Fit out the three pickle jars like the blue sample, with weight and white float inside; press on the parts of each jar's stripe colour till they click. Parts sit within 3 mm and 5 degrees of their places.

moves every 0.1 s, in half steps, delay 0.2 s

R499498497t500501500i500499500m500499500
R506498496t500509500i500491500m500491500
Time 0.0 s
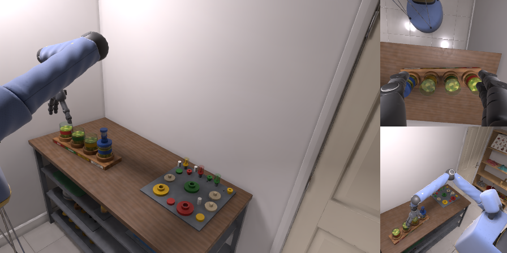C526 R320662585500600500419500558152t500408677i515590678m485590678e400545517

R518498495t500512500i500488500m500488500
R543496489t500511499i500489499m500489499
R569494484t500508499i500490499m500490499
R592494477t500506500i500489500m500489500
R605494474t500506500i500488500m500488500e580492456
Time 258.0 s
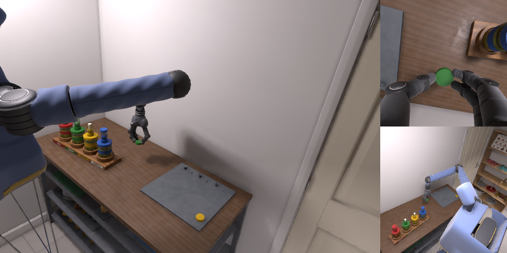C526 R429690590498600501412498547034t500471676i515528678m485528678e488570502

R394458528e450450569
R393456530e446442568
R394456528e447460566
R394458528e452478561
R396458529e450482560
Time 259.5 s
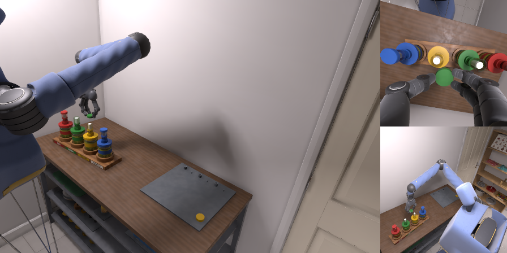C526 R349666612498600501412498548034t500471676i515528678m485528678e435544553

R407506525e428514546
R427520519
R458524509
R484522501
R498514499
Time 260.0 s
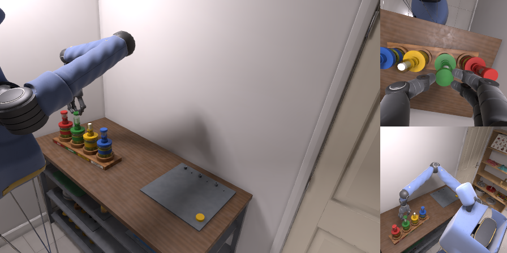C526 R328668618498600501412498548034t500471676i515528678m485528678e418547564

R501506498
hold
R496498498
hold
hold
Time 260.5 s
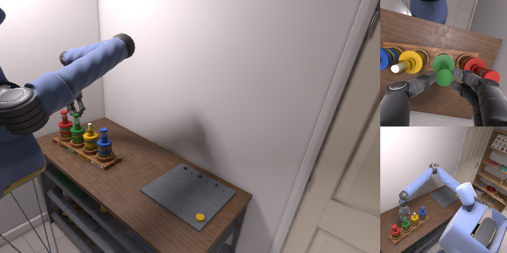C526 R328671618498600502412497548034t500471676i515528678m485528678e418549564

hold
hold
R499500497
hold
hold
hold
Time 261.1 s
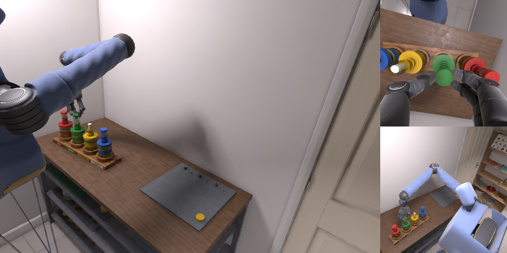C526 R328671618498600502412497548034t500471676i515528678m485528678e419549564

R496502500
R494508499
R494512499
R496512498t500506499i500495499m500495499
R496510498t500502500i500498500m500498500
R496506498t500499500i500501500m500501500
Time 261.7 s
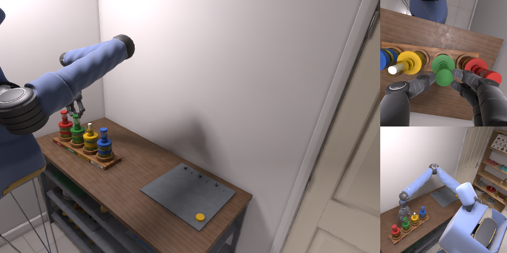C526 R328674618498600502412497548035t500470676i515528678m485528678e418551565

R496504498t500498500i500502500m500502500
Rt500497500i500504500m500503500
R496502498m500503500
Rm500503500
R498492499t500499500
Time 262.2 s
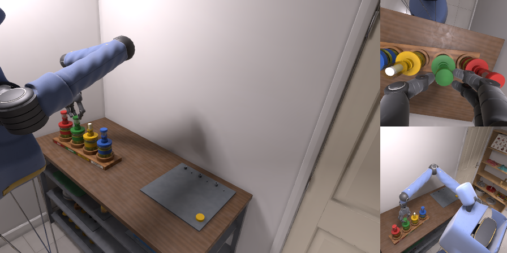C526 R328675618498600502412497548042t500467676i515532678m485531678e418552565

R498482499t500504500i500496500m500495500
R501478498500498500500t500512500i500488500m500488500
R502480496i500488500m500488500
Rt500512500i500488500m500487500
Rt500502499i500498499m500498499
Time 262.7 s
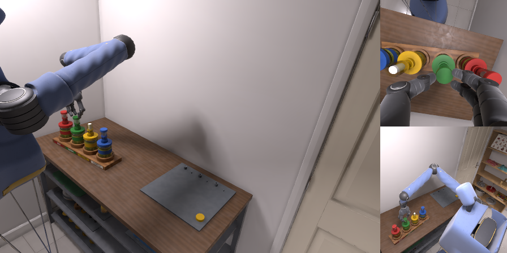C526 R328671618497600502412497547022t500477676i515522678m485522678e419550564

R498500499t500505499i500496499m500496499
R498500499t500501500i500499500m500499500
R498504499t500503500i500497500m500496500
R496508498t500505498i500495498m500495498
R496512498t500499500i500501500m500499500e496508505
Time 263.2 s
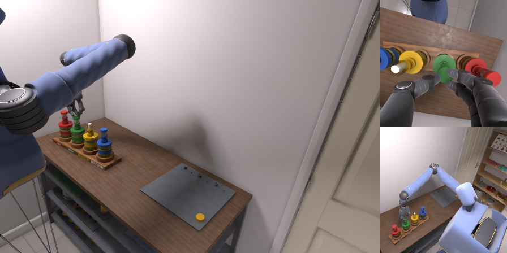C526 R329672618498600502412497547012t500482676i515518678m485517678e419550564

R496512498t500502500i500499500m500499500e498508504
R498514499t500502500i500499501m500499501e498510504
R498522499t500504499i500499500m500499500
R498528499i500499500m500499500
R498532499t500505498i500498500m500498500
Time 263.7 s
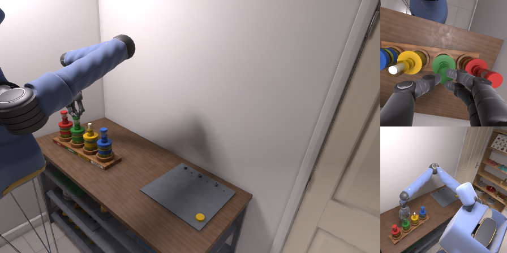C526 R328673618497600502412497547008t500483676i515514676m485513676e419550565

R498532499t500506498
Rt500507498i500497500m500497500
R499532497498500499500
hold
R499526497t500508498i500497500m500497500
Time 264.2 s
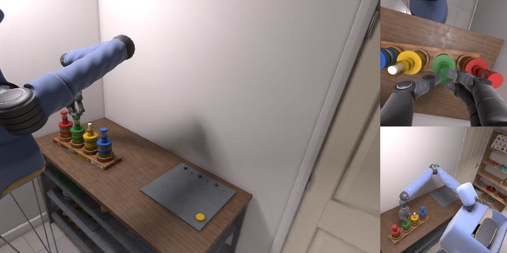C526 R328673618497600502412497547008t500483675i515514675m485513676e419551565

R499502497t500501499i500503501m500503501
R503476495t500488501i500514502m500515502
R523454480t500478501i500522502m500523502
R550442459t500480502i500519502m500520502e555458457
R574460442e575468447
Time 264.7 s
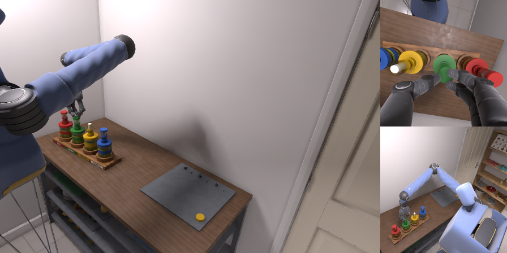C526 R332668616498600501412497547038t500469676i515530678m485529678e421548563

R588480433t500496500m500505500e587484441
R594496431i500502500e593498437
R595500434e590500434
R592504435e588504430
R590502434e586504425
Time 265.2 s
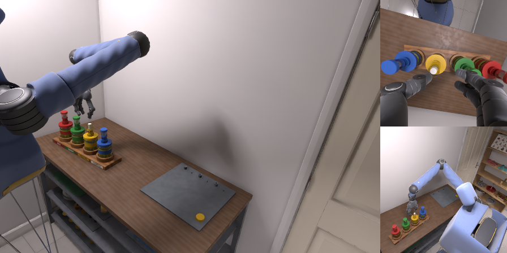C526 R356664599497600502412497547053t500462676i515537678m485537678e444543546

R591502432e583504422
R593504433e580506418
R593506433e577510415
R592508435e575514409
R592510435e573516406
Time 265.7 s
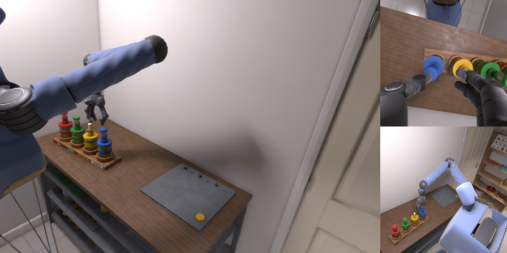C526 R381666582497600502412497547053t500462676i515537678m485537678e466544525

R590514434e569518404
R591516432e564518400
R591518432
R592518435
R590520434e553532390
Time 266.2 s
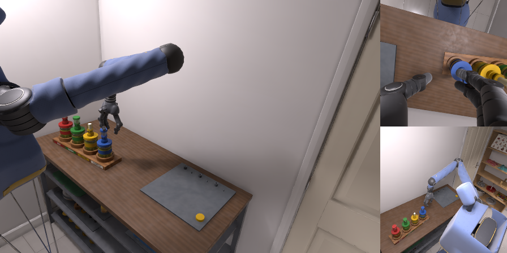C526 R406670565497600502412496547053t500462676i515537678m485537678e483548499

R590524434e547532390
R589526436e540534391
R590526434e538542385
R590528434e532544385
R590528434e525542386
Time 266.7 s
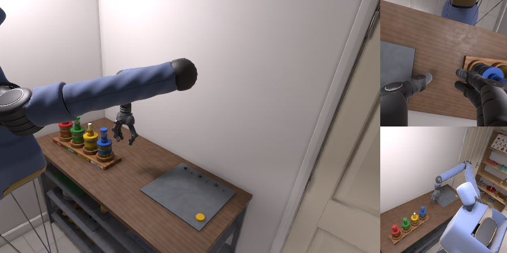C526 R428677550497600502412497547053t500462676i515537678m485537678e496557470

R588528435e519544388
R587528437499500497500e516542386
R589528436e509544390
R589528436e504546392
R589526436e500544392
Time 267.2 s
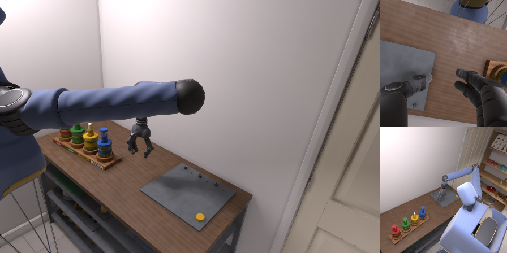C526 R455685531497600501412497547053t500462676i515537678m485537678e501567440

R589528436e495548396
R590528434e491546401
R590528434e487544410
R589528436e484544415
R589526436e483542419
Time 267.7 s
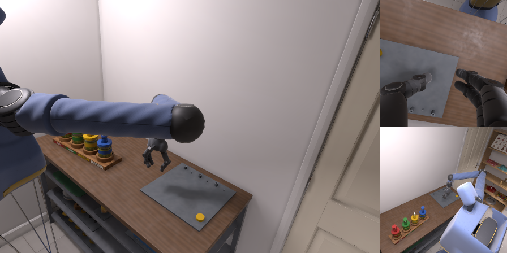C526 R479694515497600501412497547053t500462676i515537678m485537678e499579413

R589526436
R589528436
R589530436
R589528436
R589526436499500497500
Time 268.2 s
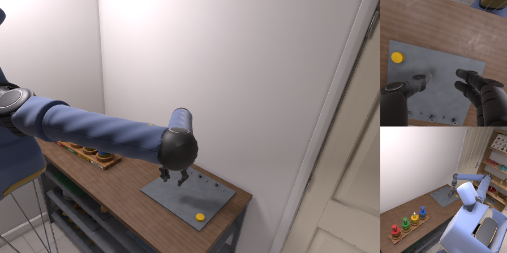C526 R501701500497600501412497547053t500462676i515537678m485537678e494589395

R589526436
R589530436
R586538439
R582548443
R560556457
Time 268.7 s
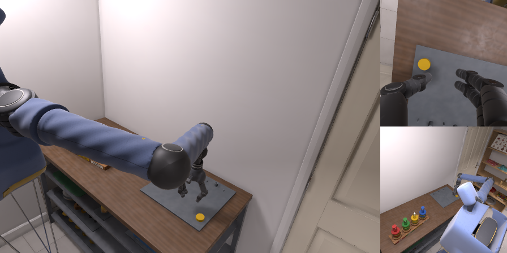C526 R527711482497600501412496547053t500462676i515537678m485537678e490595385

R537558473
R516546490
R504528497
R497512501
R496504500
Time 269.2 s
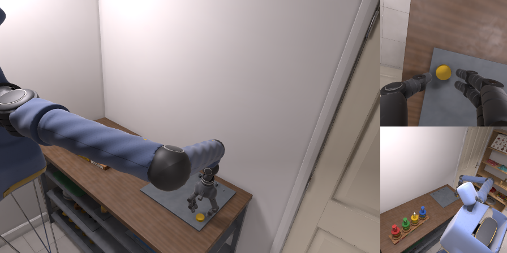C526 R535724477497600501412497547053t500462676i515537678m485537678e491595387

hold
hold
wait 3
R497494501
hold
hold
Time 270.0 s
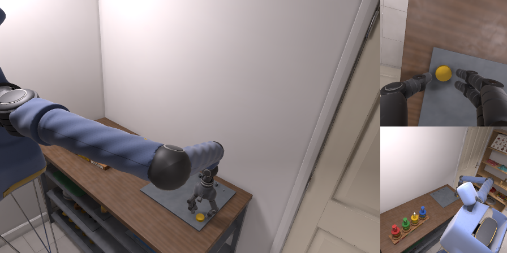C526 R535724477498600501412498547053t500462676i515537678m485537678e491595387

hold
R496506498
R497516496
R497520496
R498516499
R497508501
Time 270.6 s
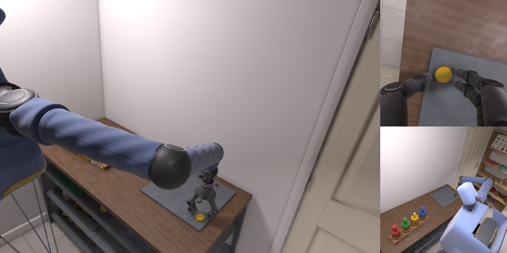C526 R535727477498600501412497547053t500462676i515537678m485537678e492595388

R497502501t500504500i500495500m500496500
R498500499t500512500i500488500m500488500
R496500498t500501500i500499500m500499500
R496500498t500505499i500496499m500496499
Rt500505500i500495500m500495500
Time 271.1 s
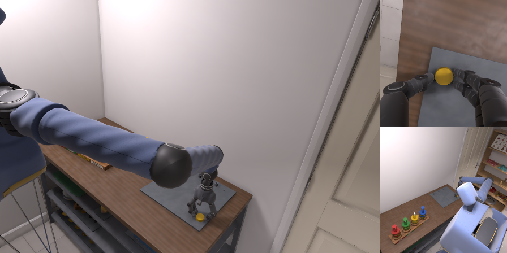C526 R535729477498600501412497547041t500468676i515531678m485531678e492595389

R498500499t500505499i500495499m500496499
Rt500506499i500494499m500495499
Rt500509497i500492497m500494498
Ri500492498
Rt500509498i500492498m500494499
hold
R496496498
R496486500
R492472503
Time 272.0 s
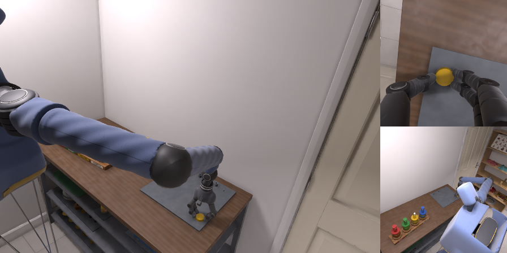C526 R535730477498600501412497547034t500472676i515528678m485527677e492595389

R478450514
R459434527t500509497i500491498
R436434543
R419446555
R411456562
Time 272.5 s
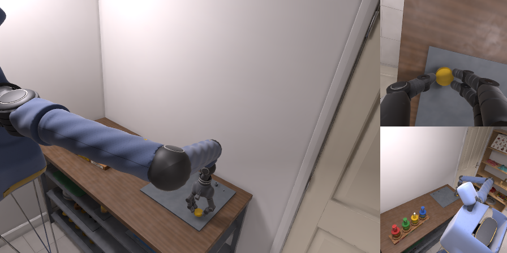C526 R530719481498600501412498547033t500472676i515528678m485527678e491595386

R411462564
R410464562
R410462562
R408462561501502503500
R409462563
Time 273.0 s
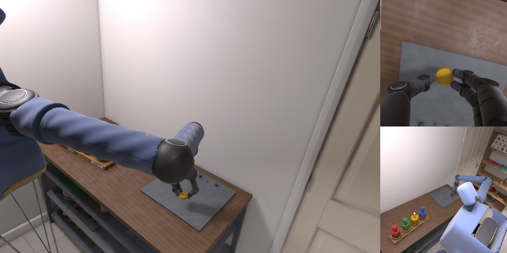C526 R505708498499600501412498547033t500472676i515528678m485527678e494592394

R409464563
R409464563e518476566
R407464563e518472570
R409462563e516466574
R409462563e514466584
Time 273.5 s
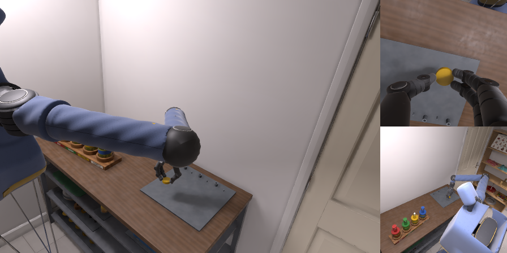C526 R484700512498600501412498548033t500472676i515528678m485527678e499587410

R410462562e511468585
R409462563e509470590
R410464562e506470587
R410462562e503470589
R410462562e498468594
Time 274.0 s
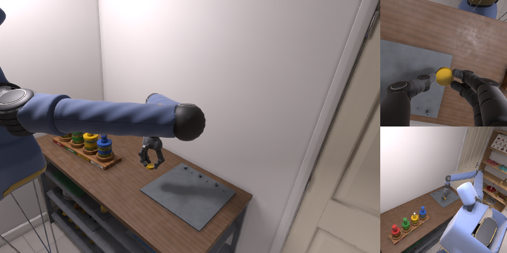C526 R458690530498600501412498548033t500472676i515528678m485527678e502577435

R407462563e492456602
R407464563e487454604
R407464563e484462601
R410462562e479464598
R410464562e470442598
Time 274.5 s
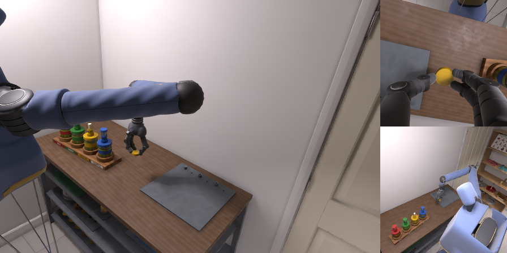C526 R435681547498600501412498548033t500472676i515528678m485527678e499565464

R410462562e460436600
R410464562e459454598
R410466562e459472593
R407468563e457478592
R407470563e453478591
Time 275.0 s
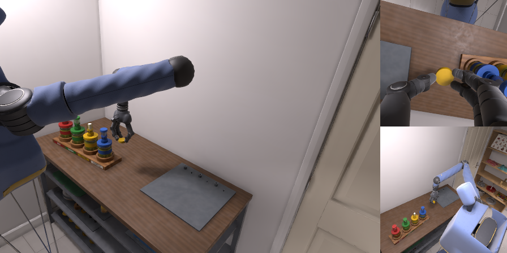C526 R414673561498600501412498548033t500472676i515528678m485527678e487552493

R407474563e450482589
R407476563e446484587
R406478564e445490585
R404480564e439490584
R404486564e435494582
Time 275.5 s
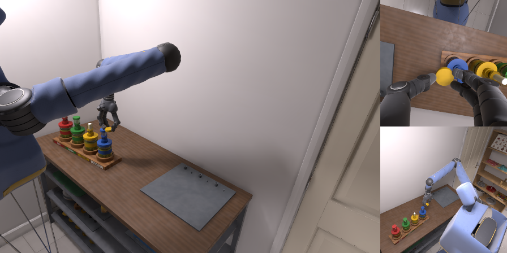C526 R388666579498600501412498548033t500472676i515528678m485527678e472546518

R406490564e432496581
R406492564e433502577
R407498563e433504573
R421512551502500501500e443514562
R440522538
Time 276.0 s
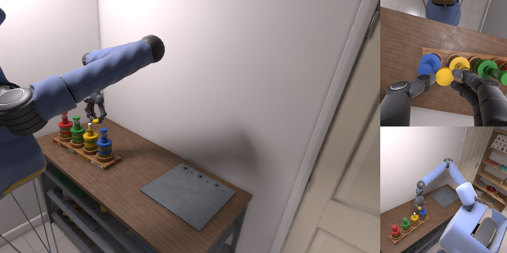C526 R366664595498600500412498548033t500472676i515528678m485527678e452544540

R468526521
R489520506
R498512499
R497506496
R496502498
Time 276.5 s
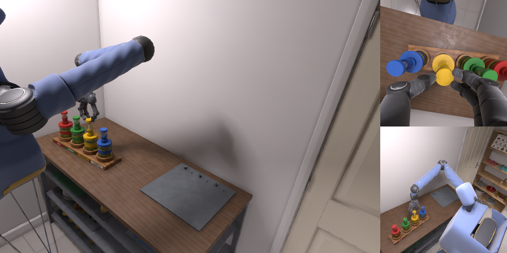C526 R356670602497600501412497548033t500472676i515528678m485527678e445548547

hold
hold
hold
hold
hold
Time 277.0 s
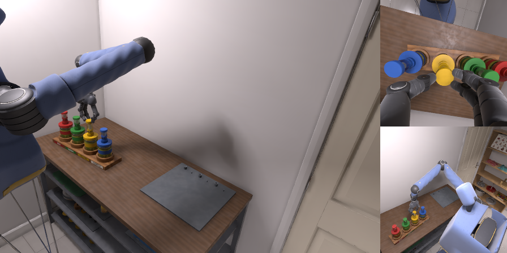C526 R356671602497600501412497548033t500472676i515528678m485527678e445549548

hold
R497498496
hold
hold
hold
R496504500
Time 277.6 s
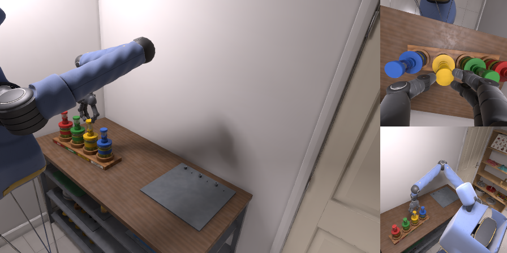C526 R356671601497600501412497548033t500472676i515528678m485527678e446549547

R493508501
R496512500
R496512498t500507498i500493498m500495499
R498510499t500502500i500498500m500498500
R496506498t500499500i500501500m500501500
R496502498t500498500i500502500m500502500
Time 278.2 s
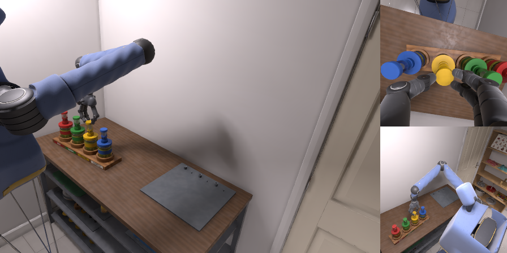C526 R356674601497600501412497548034t500471676i515529678m485527678e445551548

R496502498t500497500i500503500m500504500
Rt500497500i500504500m500504500
Rt500497500i500503500
R496492498t500497500m500502500
R498484499t500505500i500495500m500496500
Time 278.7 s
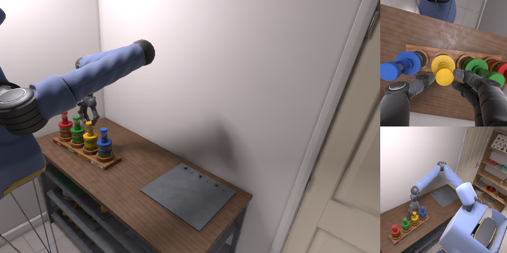C526 R356675601497600501412497548043t500467677i515533678m485532678e445551549

R499478497t500512500i500488500m500488500
R500480496t500512500i500488500m500488500e504486491
R500488496t500512500i500487500m500488500
R498496499500498500500t500502499i500498499m500499499
Rt500505499i500496499m500496499
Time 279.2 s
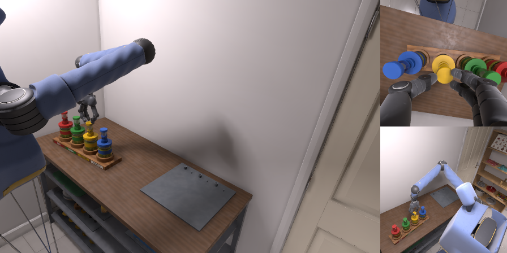C526 R356671601497600501412497548019t500479677i515521678m485520678e446548547

R497502501t500501500i500499500m500499500
R498504499t500504499i500496499m500497499
R496508498t500506498i500494499m500495499
R496510498t500499500i500500501m500500501
R496512498t500501500i500499500m500499500
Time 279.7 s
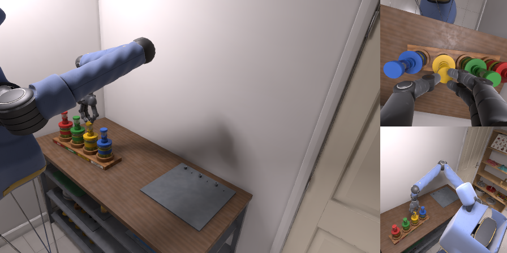C526 R356672601497600501412497547011t500483676i515517677m485517677e446549548

R498518499t500502500
R499522497i500499500
R499528497t500504499
R498532499m500499500
R498534499t500505498i500498500m500498500
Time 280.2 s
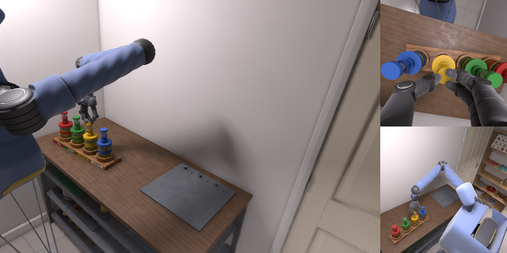C526 R356673601497600502412496547009t500483676i515514676m485515676e446550548

hold
Rt500507498i500497500m500497500
hold
R497528496t500508498
R496504498t500501500i500504502m500504502
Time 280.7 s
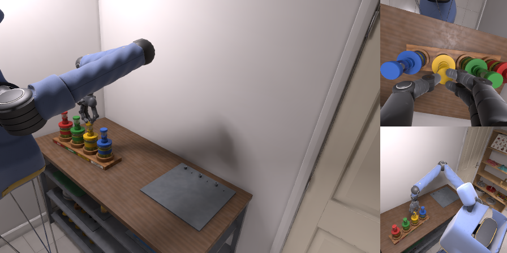C526 R356673601497600501412497547009t500483675i515514675m485515675e446551548

R496474498t500486502i500517503m500516503e499482493
R493442490t500476501i500525502m500524502e502458481
R486418474t500477501i500522501m500521501
R474424442t500487500
R467442419i500505500
R465464413e507474481
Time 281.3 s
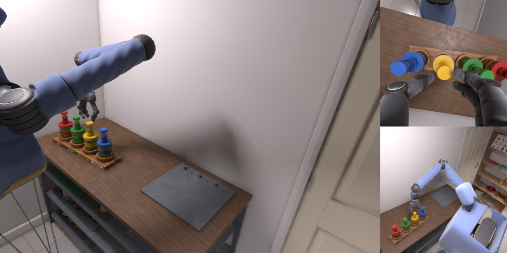C526 R355662598497600502412497547054t500461677i515538678m485537678e446541544

R467480419
R472490436
R480494458
R487496476
R492496485
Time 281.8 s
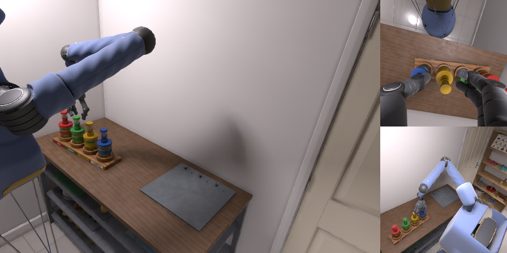C526 R348655578497600502412497547059t500458677i515540678m485540678e447537541

R493498490
R494498493500500500500
hold
hold
hold
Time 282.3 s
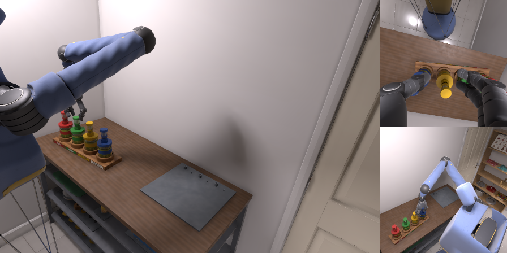C526 R347655575497600502412497547059t500458677i515540678m485540678e447536541

hold
hold
hold
hold
hold
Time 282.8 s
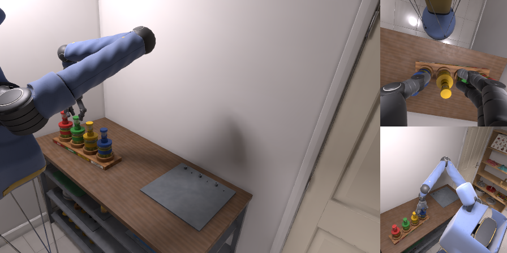C526 R347655575497600501412497547059t500458677i515540678m485540678e447537541

hold
hold
